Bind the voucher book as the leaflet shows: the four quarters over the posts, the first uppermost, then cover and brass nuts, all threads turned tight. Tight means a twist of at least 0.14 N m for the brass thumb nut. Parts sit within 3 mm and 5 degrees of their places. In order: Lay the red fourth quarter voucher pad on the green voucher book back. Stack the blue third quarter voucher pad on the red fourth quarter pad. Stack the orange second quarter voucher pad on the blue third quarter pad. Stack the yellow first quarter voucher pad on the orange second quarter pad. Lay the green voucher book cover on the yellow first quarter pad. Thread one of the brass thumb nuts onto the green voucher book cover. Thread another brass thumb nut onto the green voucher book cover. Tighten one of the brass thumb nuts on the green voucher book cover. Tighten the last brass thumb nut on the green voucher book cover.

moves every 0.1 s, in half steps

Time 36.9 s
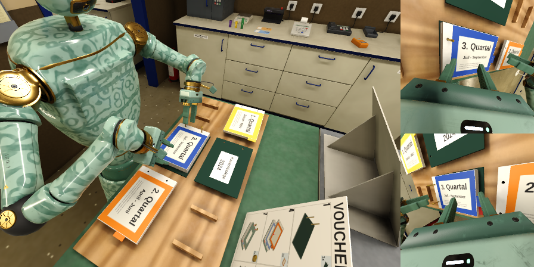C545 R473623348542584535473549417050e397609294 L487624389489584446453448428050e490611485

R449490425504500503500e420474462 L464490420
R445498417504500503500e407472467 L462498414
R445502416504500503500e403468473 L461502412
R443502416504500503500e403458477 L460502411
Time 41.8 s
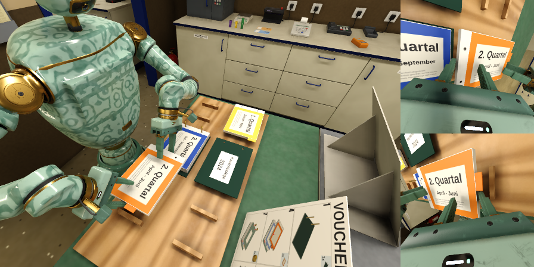C545 R449623316536585539469550419052e359590283 L470622350490584447452449429051e489610443

R555496611505496497500 L541496596497500504500e517512596
R554496609 L540496594e510508597
R553496608505496496500 L539496592e507504599
R553496608 L539498592497500504500e501502599
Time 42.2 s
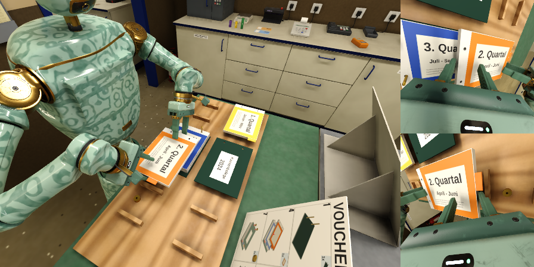C545 R461623337536585539470550419052e380601286 L481622372490584447452449428051e492611464

R550498607 L538500590e493500596
R545500596505496497500 L533500579
R536502580 L525502563
R525502557e546524531 L514504540
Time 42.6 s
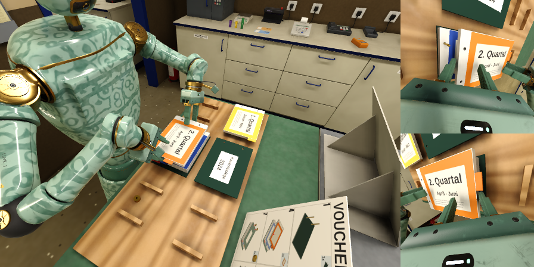C545 R470623355536585539470550419052e399607293 L490622390490584447453449428051e491610483

R515502537 L505504520
R506500522 L496500506
R502498514 L492498497
hold
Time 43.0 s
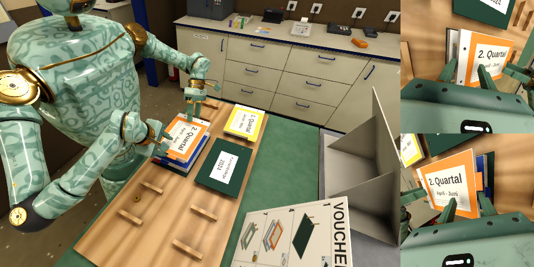C545 R472624359536585540471550419052e402609295 L492623393490585448453450427051e490609487

hold
L492500493495502503500
R500500509503500496500 L492502493
R501502511501500497500 L490506494493502503500
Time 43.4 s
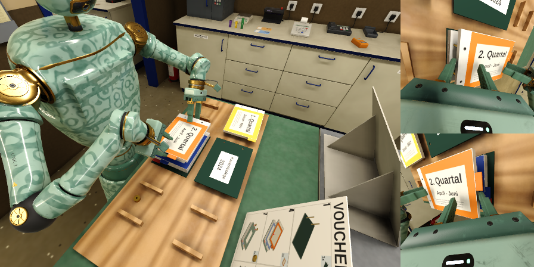C545 R472624359536585539471550419052e402609295 L492624393490584447453449428051e489610487

R500506509501500497500 L489508492492504502500
R500508509 L492510493
R500512509504500498500 L492512493
R501512511 L490510494
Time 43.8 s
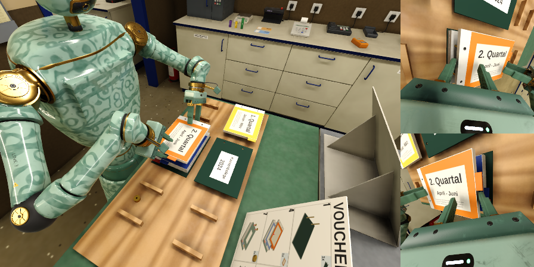C545 R472627359536585538470549418052e402610296 L492627393490583446452448429051e488612488

R501508511 L490508494
hold
hold
hold
R502506508 L492506493
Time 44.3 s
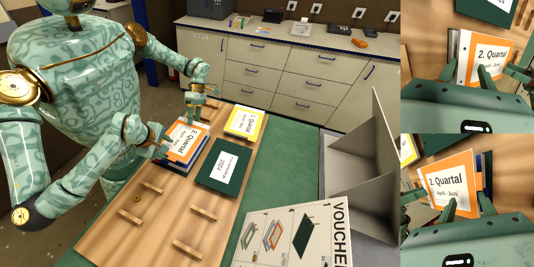C545 R472628359536585537470549418052e401610296 L492628393490583446452448429051e487613489

R502516508 L492516493e486522493
R502528508 L490526494
R502530508 L490530494
R502524510 L492522493
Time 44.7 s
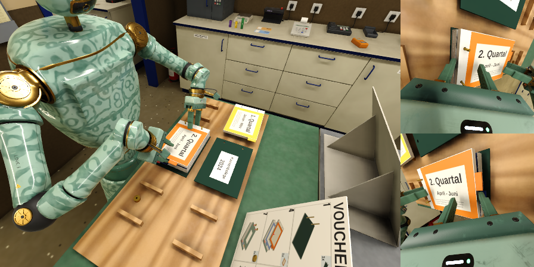C545 R472634359536585538470549418052e399614297 L492634393490583446452448429051e484617489

R501514511 L492512493
hold
hold
hold
R499502507 L493502494
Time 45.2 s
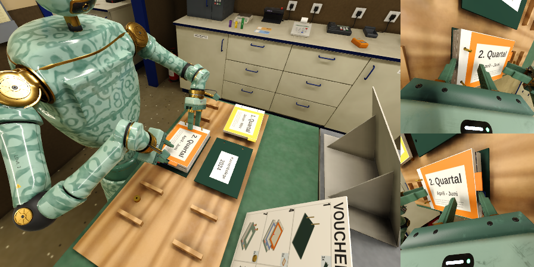C545 R472634359537585537470549418051e399614298 L492635393490583445452448429051e483617489

R498500505 L495500498
R496496500 L496496502
R496488495 L498488505
R496470497 L501466506
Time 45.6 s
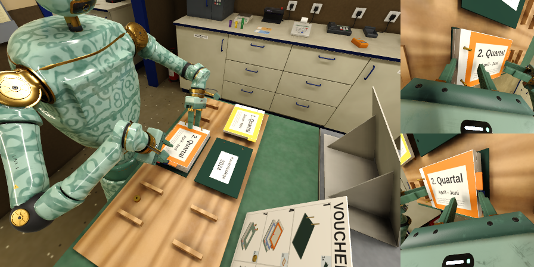C545 R471632358537584539471550419050e398614297 L492633394489582444452446430050e483617490

R504452500e521478492 L506450508
R522450509499500498500e542478505 L525448515
R546456522 L546452527501498502500
R568474536496498497500 L567470539e509474520
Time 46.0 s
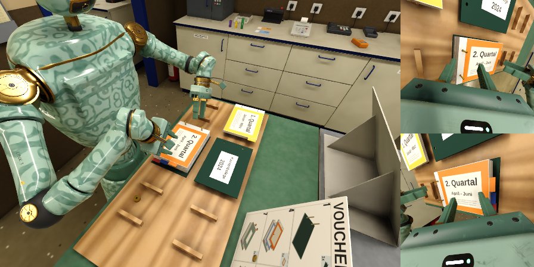C545 R478623361538584539471550418050e406609297 L499623398489583445453447430050e488610492

R585490544496498495500 L585488548500498500500
R593498547495500494500 L593496551500496500500
R596500548495500494500 L596498554
R596500548497498493500e569498571 L595498555
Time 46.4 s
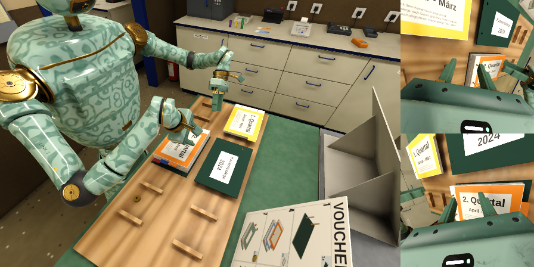C545 R499623371540584536474548416050e424607309 L520622409489583445454446429050e489605496

R593500547497498493500e562496575 L592498554502496499500
R596500548495500494500 L594498553
R596500548494500492500 L594498553501496497500e516486483
R596500548496500491500 L594498553499496498500e519486475
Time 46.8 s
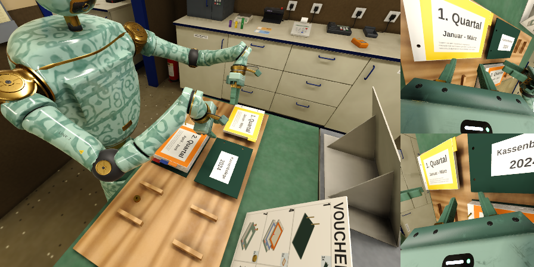C545 R519623382542584534477546414050e437604326 L540622420490583445456447428050e492601495

R596500548497500493500 L593500551502496499500
R590500546497500493500 L590498550502496499500
R581500541497500493500 L581500546502496499500
R563500530497500493500 L560500534
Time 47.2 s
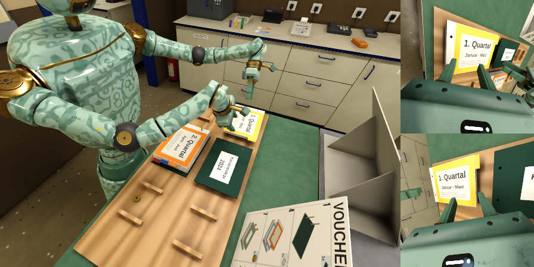C545 R538623391545584532479545413050e448595344 L559622431491583445458446427050e497595487

R541498521497500495500 L539500521
R519498507 L518498509
L504498503501498497500
hold
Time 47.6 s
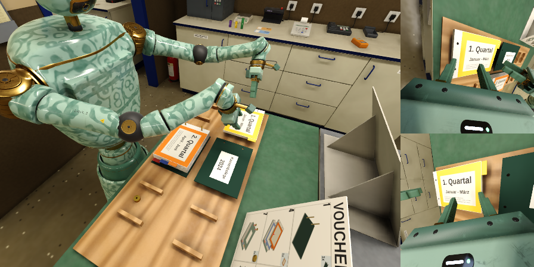C545 R542623393546583531480544413050e450590350 L563622432492583445458447426050e499592484

R500500500
L500498500
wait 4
L499498498
hold
hold
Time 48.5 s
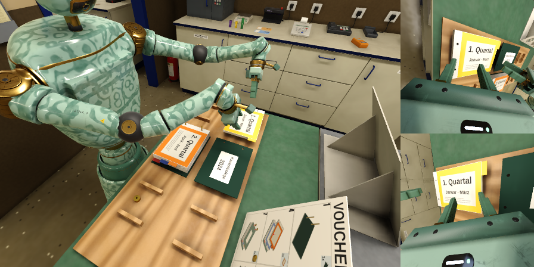C545 R542623393546583531480544413050e450590350 L563622432492583445458448426050e499592484

L498498501
hold
R498504501 L500504500
R498514501 L501516497
R496530502 L502534495500502500500
R496548502 L503552492500504500500
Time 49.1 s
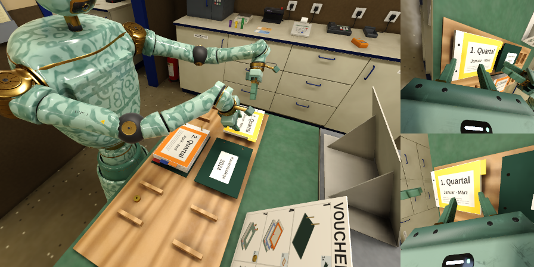C545 R542627393546583531480544413050e449592350 L563626432492583445457447426050e499593483

R497554504 L502558490
R499548507 L499552489502502499500
R501532511 L497534488
R502516514 L494518487
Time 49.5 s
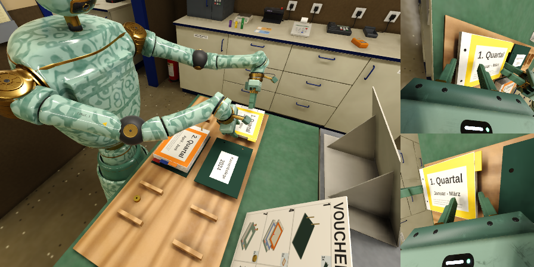C545 R542637394546583531479544413050e448596352 L563637429491583446456448427050e499597479

R502504514 L494506487
R502500510 L495502489
R503500512
L495500489
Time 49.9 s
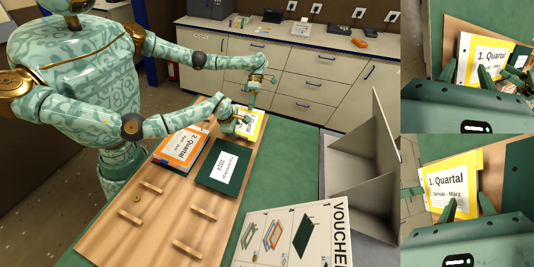C545 R542638395546584530479543412052e449595354 L563637429492584447456449426051e498597479

hold
hold
R501492511 L495492489
R500480509 L492480488
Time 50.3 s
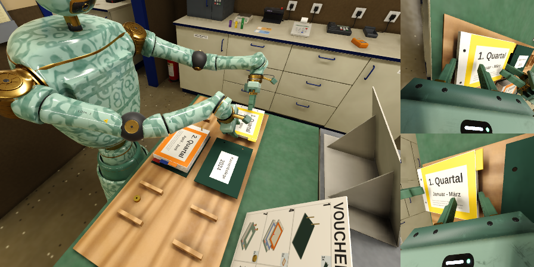C545 R542638395546584529478542412052e449595355 L563637429492585447456450426051e498597479

R492454506 L486456484
R481434502 L477436480
R462436494 L459436469
R443448483504500498500e481526432 L438448458
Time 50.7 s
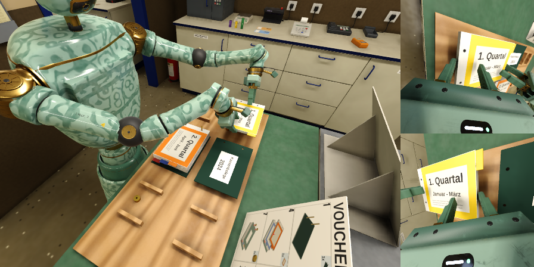C545 R538627393546584529478542412052e448596348 L559627426493585447456450425051e498596483

R422468471 L418468448495504503500
R408486464 L406486441
R402496460 L398494438495504504500e476532520
R402498460504498500500 L395496437495504504500
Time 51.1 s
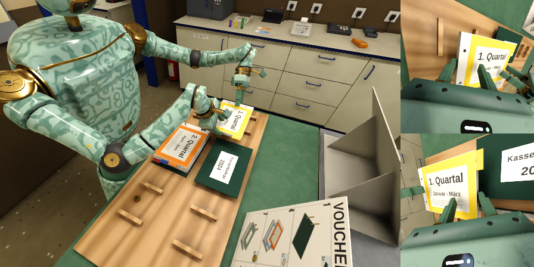C545 R520623383547584528477543412052e439605329 L541623417492585448455450426051e493601490

R400498461504500500500 L395498437495506503500
R400498461 L395498437
R399500459 L395498437495504504500
R399500459504498500500 L395498437e491524486
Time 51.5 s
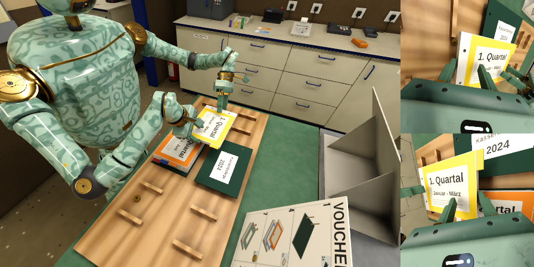C545 R498623373548583528476543413052e425610313 L520623406492585448453450427051e491605492

R402500462 L396498439495504504500e494526478
R405500463502498499500 L398500440e496524473
R417502469502498499500 L408502446
R431504475504498500500 L421504454494502505500
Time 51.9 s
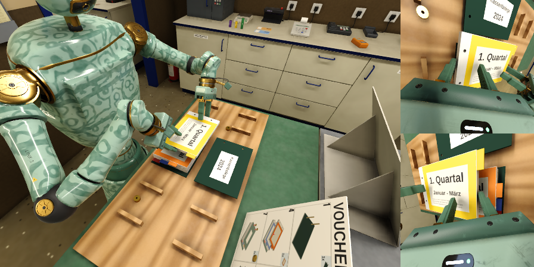C545 R478624363548583527475542413052e409610300 L501624395491585448453451427052e490609488

R452506487 L442504466
R472504498 L462502476495502504500
hold
R498498510 L486498489
